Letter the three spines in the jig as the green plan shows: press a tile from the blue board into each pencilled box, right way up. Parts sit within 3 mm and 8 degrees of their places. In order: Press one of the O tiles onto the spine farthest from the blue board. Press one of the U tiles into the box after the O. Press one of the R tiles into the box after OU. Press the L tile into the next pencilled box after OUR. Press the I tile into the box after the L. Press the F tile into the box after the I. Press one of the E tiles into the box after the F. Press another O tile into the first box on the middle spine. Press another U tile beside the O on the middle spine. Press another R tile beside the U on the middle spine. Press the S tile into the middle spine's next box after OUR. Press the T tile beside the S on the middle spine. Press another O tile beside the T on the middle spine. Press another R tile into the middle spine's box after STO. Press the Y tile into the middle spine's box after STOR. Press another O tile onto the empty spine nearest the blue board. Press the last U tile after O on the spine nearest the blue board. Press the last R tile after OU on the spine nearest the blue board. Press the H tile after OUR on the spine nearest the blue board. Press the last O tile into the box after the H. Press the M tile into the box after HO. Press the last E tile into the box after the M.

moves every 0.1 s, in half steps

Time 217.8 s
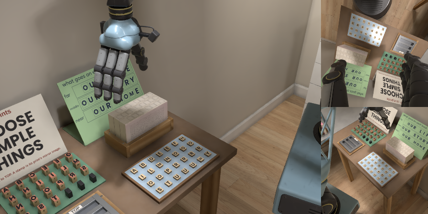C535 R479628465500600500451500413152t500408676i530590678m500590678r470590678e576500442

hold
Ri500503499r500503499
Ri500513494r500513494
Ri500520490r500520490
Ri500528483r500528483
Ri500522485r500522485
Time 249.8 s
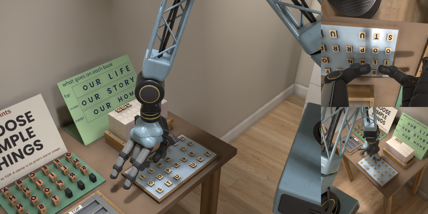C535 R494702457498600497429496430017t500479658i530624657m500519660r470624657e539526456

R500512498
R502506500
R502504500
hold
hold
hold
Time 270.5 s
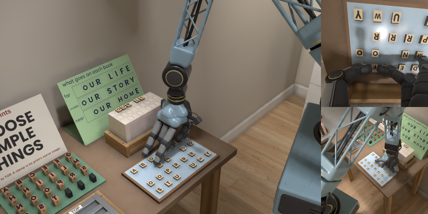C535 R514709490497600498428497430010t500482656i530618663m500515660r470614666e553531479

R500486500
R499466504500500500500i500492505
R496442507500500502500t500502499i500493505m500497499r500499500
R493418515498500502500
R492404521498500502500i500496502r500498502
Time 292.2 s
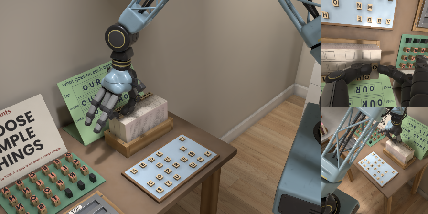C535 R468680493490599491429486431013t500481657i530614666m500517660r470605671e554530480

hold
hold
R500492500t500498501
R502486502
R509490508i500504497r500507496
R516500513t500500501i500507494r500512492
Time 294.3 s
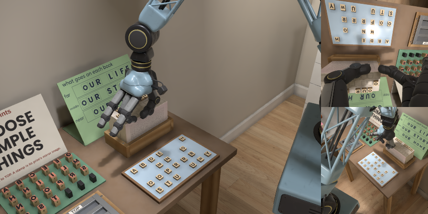C535 R486675479491599492429488431017t500479658i530625657m500519660r470624657e563518470

R567534430
R565542432503498496500
R562548435
R560550437501500496500
R562552437501500496500
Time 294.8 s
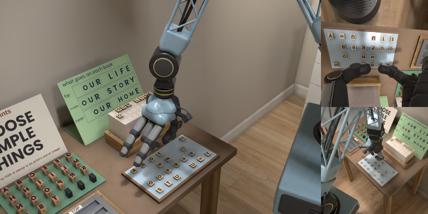C535 R503688461494600494429491430017t500479658i530625657m500519660r470624657e559515462

R559552439503500496500
R550550447
R537548461
R523542478500500498500
R512532490503500496500
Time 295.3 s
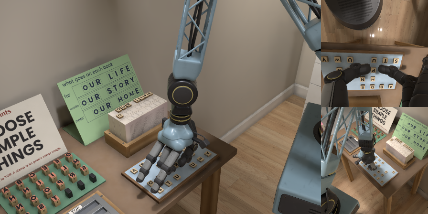C535 R514701450495600495429493430017t500479658i530625657m500519660r470624657e546519454

R505520497502500498500
R500512498
R500506500
R500504500
hold
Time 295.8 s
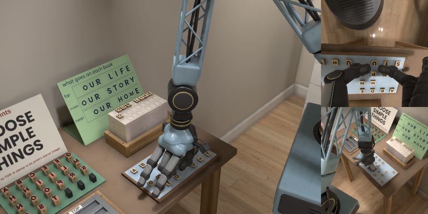C535 R514704449495600496429494430017t500479658i530625657m500519660r470624657e542522452

hold
hold
hold
R498514500
R496526499
R496528499
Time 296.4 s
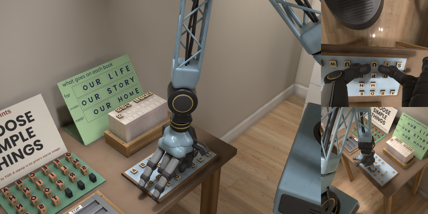C535 R514706449496600496429494430017t500479658i530625657m500519660r470624657e539524452

R500520500t500502500m500498500
R502512500t500505500m500495500
R500506500m500495500
Rt500504500m500495500
Rt500500499i500499501m500499499
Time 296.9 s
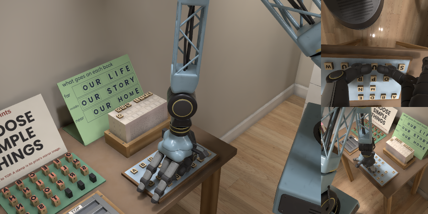C535 R513709449495600496429494430011t500482658i530625657m500516660r470624657e536526453

Rt500501499i500494505m500497498r500494505
Ri500493506r500493506
Rt500502499i500492506m500496499r500492506
Ri500492506r500492506
Ri500492506r500492506
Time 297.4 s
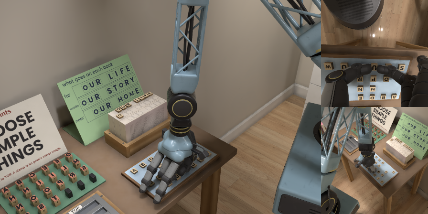C535 R513709449495600496429494430011t500481658i530615665m500515659r470614665e536526452

Ri500493505r500493505
Ri500493505r500493505
R500494500
R500484502
R492466509
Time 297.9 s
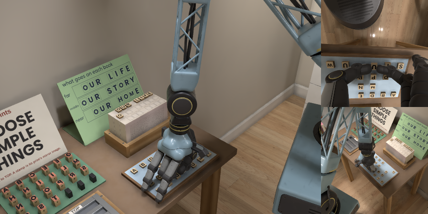C535 R513707450495600496429494430010t500481658i530607670m500515660r470607671e538525452

R484452519
R468442536498500502500
R455438550
R447434561496500501500
R444436562495500503500
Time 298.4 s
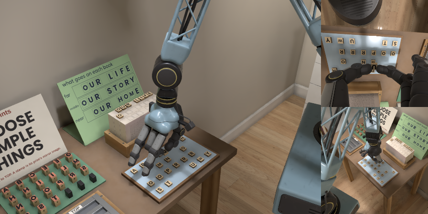C535 R502690462494600494429492430010t500481658i530607671m500514660r470606671e554517461

R444436564
R442438564
R440444565497500504500
R437452571
R435466577497502504500
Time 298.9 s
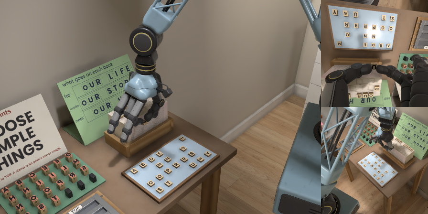C535 R486675480492599492429489430010t500481658i530607671m500514660r470606671e564517469

R432478574
R439486567498500502500
R450492557498500502500
R463502541
R476508528499500504500
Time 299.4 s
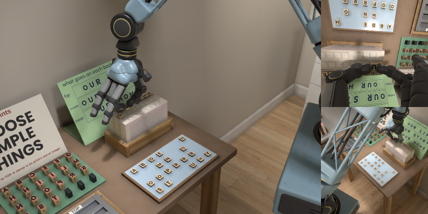C535 R473673495491599490429487431010t500481658i530607671m500514660r470606671e561525479

R487510514
R497508505
R500506502
R500504500
hold
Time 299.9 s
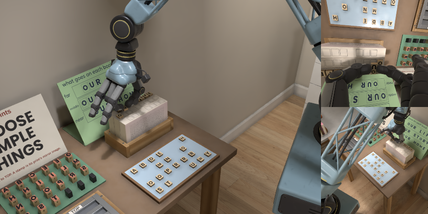C535 R472675497490599490429486431010t500481658i530607671m500514660r470606671e560527481

hold
hold
R498510500
R498522500
R498524500
R500518500
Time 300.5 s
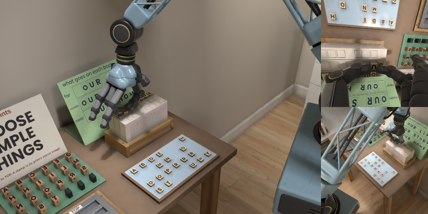C535 R471678497490599490429486431010t500481658i530607671m500514660r470606671e558529482

R500512500
R500508500
hold
Ri500499500
Rt500501500m500499500
Rt500499500i500501500m500501500
Ri500501500
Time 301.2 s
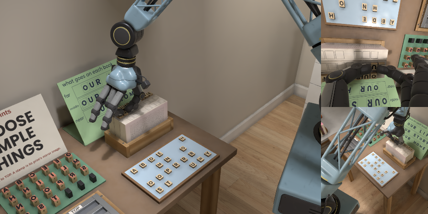C535 R471680497490599490429486431010t500481658i530606671m500515659r470606671e558530482

Rt500498500
Rt500498500m500502500
Rt500498500m500503501
R500494500t500499500
R502488500
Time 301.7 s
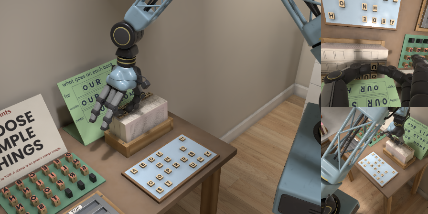C535 R471679497490599490429486431014t500479658i530606671m500517659r470606671e558530482

R511490508i500505496m500502501r500505497
R517500516i500511492r500511492
R512510513i500514490r500513490
R503514505i500512491r500512491
R500510500i500508494r500508493
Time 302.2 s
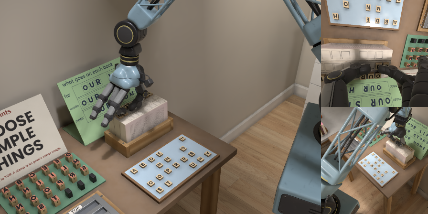C535 R474680499490599490429485431015t500479658i530620661m500518659r470619661e559530483

hold
R502506500
Rm500501502r500505496
R502504500i500502498m500501503r500505496
R502492500
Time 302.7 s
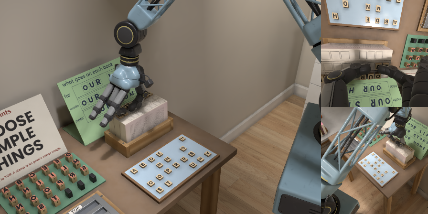C535 R474680499489599490429485431016t500479658i530622659m500518658r470621660e559530483

R504478499m500502503
R516468491500500498500r500501499
R534464482502500498500i500503497m500500499r500501499
R559478473502500498500
R581496465
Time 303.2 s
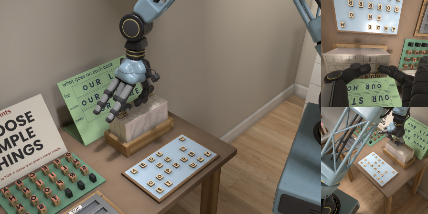C535 R481673495490599491429487431017t500479658i530622660m500519660r470624658e565522478

R589510465500500498500i500504496
R589516463503500496500
R585526464
R581536465501500496500
R577548471501500496500i500503497
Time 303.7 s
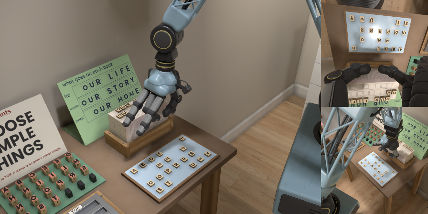C535 R503678486492599493429489431017t500479658i530622660m500519660r470624657e573515473

R572556470503500496500
R570558469503500496500
R569558471503500496500
R558554475
R543550480503500496500i500503497
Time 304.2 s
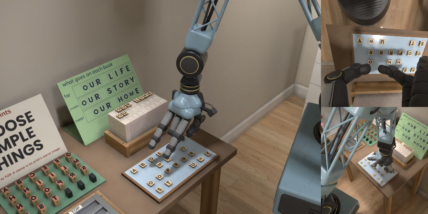C535 R522693479494600495428492431017t500479658i530621660m500519660r470624657e567518473

R527542489
R513532495
R506522499i500503497
R500514500
R498508500
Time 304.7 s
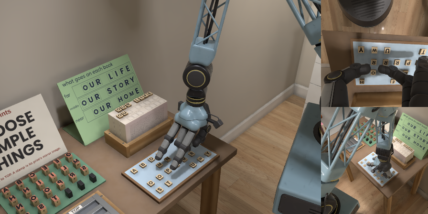C535 R527703476495600496428494430017t500479658i530619662m500519660r470624657e559522473

Ri500503497
hold
R500500500i500503497
Ri500507494
hold
Ri500508493
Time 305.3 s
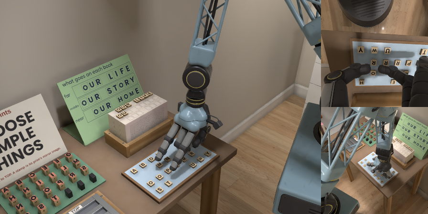C535 R527703476496600496428494430017t500479658i530622660m500519660r470624657e558522473

Ri500503497
R500502500
R502514500
R502526498
R502526498
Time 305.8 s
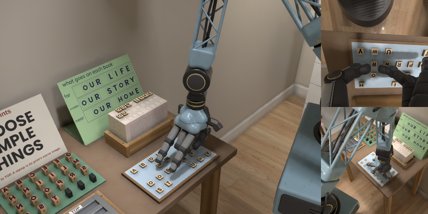C535 R527706476496600496428494430017t500479658i530624657m500519660r470624657e555525474

R502518500t500502500m500498500
R500510500t500505500m500495500
R500506500m500495500
R500504500t500504500m500495500
Rt500499500m500498499
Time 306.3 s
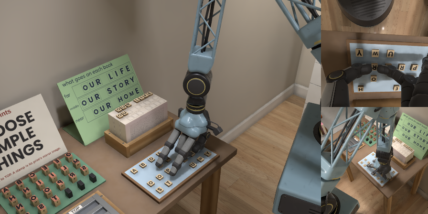C535 R527709476495600496428494430011t500482658i530625657m500516661r470624657e553527475

Rt500501499i500494505m500496498r500496503
Ri500493506r500493506
Ri500492506r500493506
Ri500492506r500492506
Ri500492506r500493505
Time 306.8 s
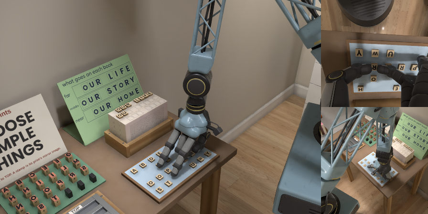C535 R527709476495600496428494430011t500482657i530615665m500515660r470617664e553527474

Ri500493505r500494504
Ri500492505r500492505
R500494500
R500484500r500492505
R493468505t500502499m500497499r500493505
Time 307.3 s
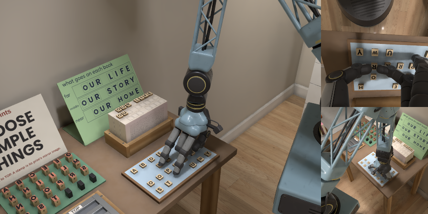C535 R527707476495600496428494430010t500482658i530606670m500515660r470609669e555526474

R482454509
R466440518498500500500
R448434524498500502500
R439430528498500502500
R435432528498500502500
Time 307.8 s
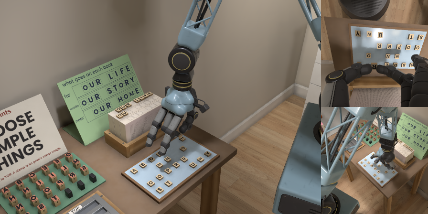C535 R515690482495600495429493430010t500482658i530606671m500515660r470606671e567518473

R435432530497500504500
R432436531495500503500
R428444534495500503500
R421456537e492510509
R414470540498500502500e476520516
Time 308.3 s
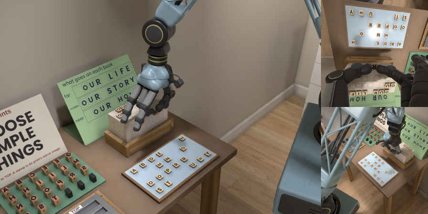C535 R495674491493599493429489431010t500482658i530606671m500515660r470606671e572516474

R412482539497500504500e469530524
R421490537e470532525
R434494531499500504500e473530523
R450500523
R468506516500500502500
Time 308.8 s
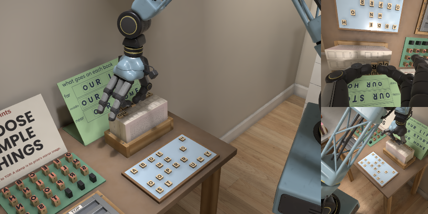C535 R477673500491599491429487431010t500482658i530606671m500515660r470606671e564524480

R482510509
R491508504
R498506502
hold
R502502500
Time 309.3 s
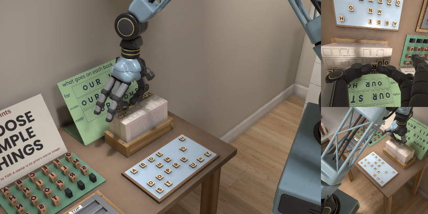C535 R475674501491599491429487431010t500482658i530606671m500515660r470606671e562526482

R500502500
hold
R500500500
hold
hold
R498512500
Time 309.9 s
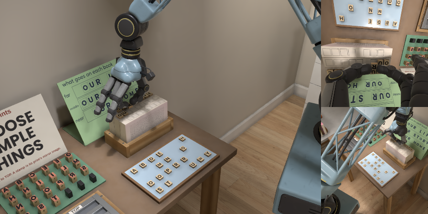C535 R475675501490599491429487431010t500482658i530606671m500515660r470606671e562526482

R498524500
R498524500
R500516500
R500510498
R500508498
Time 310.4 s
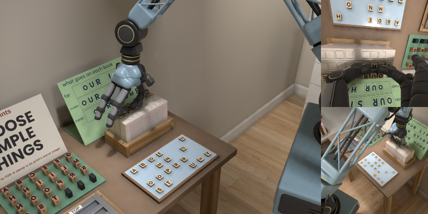C535 R475680500490599491429487431010t500481658i530606671m500514659r470606671e560529483

R500506500
Rm500498500
R500504500t500501500m500499500
Rt500499500m500500501
Rm500501500
Rt500498500
Rt500498500m500502500
Rt500498500m500503501
hold
Rm500503502
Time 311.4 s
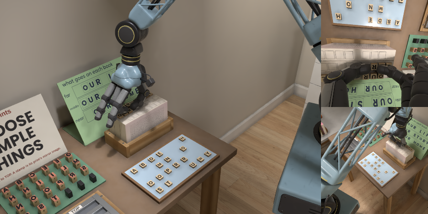C535 R475680500490599491429487431013t500479658i530606671m500515658r470606671e560529483

R500494500m500504502
R502488500
R509490508i500504497r500504497
R515498515i500511493r500511492
R514510513i500513491m500499500r500514490
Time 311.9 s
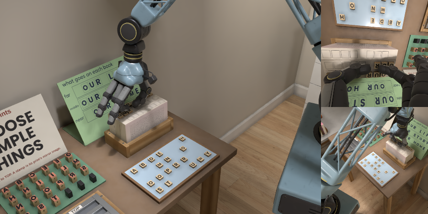C535 R477679503490599491429487431017t500479657i530613666m500519660r470612666e561528483

R505516505i500513491r500513491
Ri500509493r500509493
Ri500505496m500500501
R502506502m500501502
Ri500501499
R502504502m500501503
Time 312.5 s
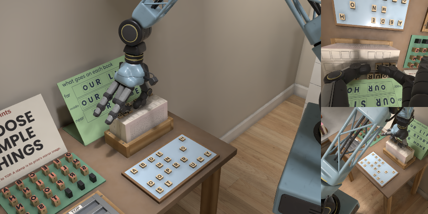C535 R477680503490599491429486431016t500479657i530623659m500518658r470624658e561529484

R500490502
R503476496i500502498m500502503
R509468475m500501501
R518468453i500503497m500500499
R528484424502500498500r500501499
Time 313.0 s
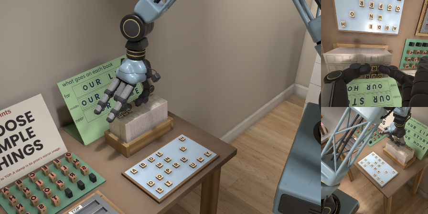C535 R480673496490599491429487431017t500479657i530622659m500519661r470624658e564524480

R534500405503500496500
R536512395503500496500i500504496
R535520397503500496500
R535532401501500496500
R532542402501500496500
